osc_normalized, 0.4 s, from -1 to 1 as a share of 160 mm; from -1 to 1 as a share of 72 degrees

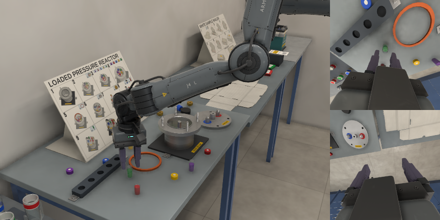R 200 -270 1100, 0 0 -100, 0 -100 0, 94. L 367 399 878, 0 1 -100, -72 -70 0, 34. Base. Camera -163 1182 1510, 42 -80 -43, -88 -47 1

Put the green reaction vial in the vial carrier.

[0.000, 0.000, 0.000, 0.000, 0.000, 0.000, -1.00, 0.005, 0.000, -0.076, 0.000, 0.000, 0.000, 0.28, 0.000, 0.000, 0.000]
